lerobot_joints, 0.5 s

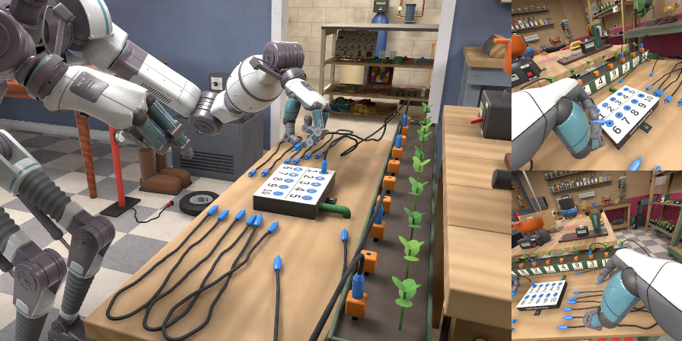R joints 99 82 -59 123 73 -45 74, 704 -299 195, 17 62 -76, 97 -25 1, 50, tips 22 10 153, 21 106 155, 9 54 92. L joints 77 32 -27 103 56 -75 21, 818 104 76, 0 -36 -93, -92 37 -14, 0, tips 25 -41 133, 28 -68 135, 9 -55 79. Torso joints 285. Base. Camera 1084 -856 409, -35 86 -37, 93 37 0
{"right_j1.pos": 99.0, "right_j2.pos": 82.0, "right_j3.pos": -58.6, "right_j4.pos": 123.4, "right_j5.pos": 73.4, "right_j6.pos": -45.0, "right_j7.pos": 74.5, "right_grip.pos": 42, "right_thumb_x.pos": 21.6, "right_thumb_y.pos": 9.8, "right_thumb_z.pos": 153.1, "right_index_x.pos": 21.4, "right_index_y.pos": 106.1, "right_index_z.pos": 154.5, "right_middle_x.pos": 8.9, "right_middle_y.pos": 54.2, "right_middle_z.pos": 92.4, "left_j1.pos": 77.0, "left_j2.pos": 31.6, "left_j3.pos": -26.9, "left_j4.pos": 103.5, "left_j5.pos": 55.6, "left_j6.pos": -74.7, "left_j7.pos": 20.7, "left_grip.pos": 0, "left_thumb_x.pos": 24.9, "left_thumb_y.pos": -41.4, "left_thumb_z.pos": 133.2, "left_index_x.pos": 27.8, "left_index_y.pos": -68.0, "left_index_z.pos": 135.4, "left_middle_x.pos": 8.8, "left_middle_y.pos": -55.5, "left_middle_z.pos": 78.8, "t1.pos": 284.7, "forward.pos": 0.0, "left.pos": 0.0, "turn_left.pos": 0.0}

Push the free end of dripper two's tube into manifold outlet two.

{"right_j1.pos": 99.0, "right_j2.pos": 82.0, "right_j3.pos": -58.6, "right_j4.pos": 123.4, "right_j5.pos": 73.4, "right_j6.pos": -45.0, "right_j7.pos": 74.5, "right_grip.pos": 42, "right_thumb_x.pos": 21.6, "right_thumb_y.pos": 9.2, "right_thumb_z.pos": 152.7, "right_index_x.pos": 21.4, "right_index_y.pos": 106.3, "right_index_z.pos": 154.3, "right_middle_x.pos": 8.9, "right_middle_y.pos": 54.7, "right_middle_z.pos": 91.9, "left_j1.pos": 82.0, "left_j2.pos": 31.4, "left_j3.pos": -34.5, "left_j4.pos": 107.0, "left_j5.pos": 43.9, "left_j6.pos": -74.6, "left_j7.pos": 13.6, "left_grip.pos": 0, "left_thumb_x.pos": 25.7, "left_thumb_y.pos": -48.3, "left_thumb_z.pos": 130.3, "left_index_x.pos": 28.8, "left_index_y.pos": -62.0, "left_index_z.pos": 132.3, "left_middle_x.pos": 8.8, "left_middle_y.pos": -55.2, "left_middle_z.pos": 78.8, "t1.pos": 284.7, "forward.pos": 0.0, "left.pos": 0.0, "turn_left.pos": 0.0}
